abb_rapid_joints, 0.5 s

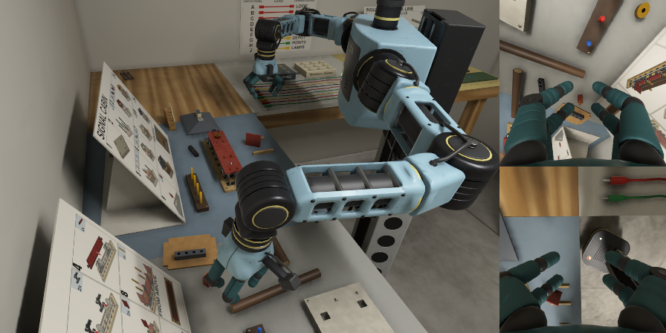R joints 79 58 -78 130 -93 95 44, 364 -177 100, 0 0 -100, -89 -46 0, 57, tips 19 -37 119, 19 36 119, -19 36 119, -19 -36 119. L joints 105 108 -101 88 -85 87 36, 330 607 99, 16 -12 -98, 57 82 -1, 26, tips 18 21 131, 19 -21 131, -19 -21 131, -19 21 131. Torso joints 683. Base. Camera 282 959 588, 8 -81 -58, -99 -13 4
T_ROB_R: MoveAbsJ [78.8,58.3,-78.4,130.0,-93.4,95.3,43.5], vmax, fine, tool0;
T_ROB_R: g_MoveTo 56.7;
T_ROB_R: Set_thumb [18.6,-36.7,118.9];
T_ROB_R: Set_index [18.6,36.2,119.1];
T_ROB_R: Set_middle [-18.6,36.2,119.2];
T_ROB_R: Set_ring [-18.6,-36.2,118.9];
T_ROB_L: MoveAbsJ [104.6,107.7,-100.7,88.0,-84.9,86.9,35.6], vmax, fine, tool0;
T_ROB_L: g_MoveTo 25.9;
T_ROB_L: Set_thumb [18.5,21.1,131.1];
T_ROB_L: Set_index [18.6,-21.0,131.2];
T_ROB_L: Set_middle [-18.6,-20.7,131.1];
T_ROB_L: Set_ring [-18.6,21.1,131.3];
Set_torso [683.0];
Set_base [0.0,0.0,0.0];

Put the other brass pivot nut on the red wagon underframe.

T_ROB_R: MoveAbsJ [78.9,58.2,-78.3,129.9,-93.3,95.4,43.5], vmax, fine, tool0;
T_ROB_R: g_MoveTo 56.6;
T_ROB_R: Set_thumb [18.6,-36.2,118.8];
T_ROB_R: Set_index [18.6,36.7,118.8];
T_ROB_R: Set_middle [-18.6,36.6,118.7];
T_ROB_R: Set_ring [-18.6,-36.5,118.7];
T_ROB_L: MoveAbsJ [102.7,104.2,-105.5,69.7,-90.1,72.6,84.0], vmax, fine, tool0;
T_ROB_L: g_MoveTo 25.8;
T_ROB_L: Set_thumb [18.5,21.0,131.0];
T_ROB_L: Set_index [18.6,-21.0,131.1];
T_ROB_L: Set_middle [-18.6,-19.9,131.1];
Set_base [0.2,0.0,0.0];
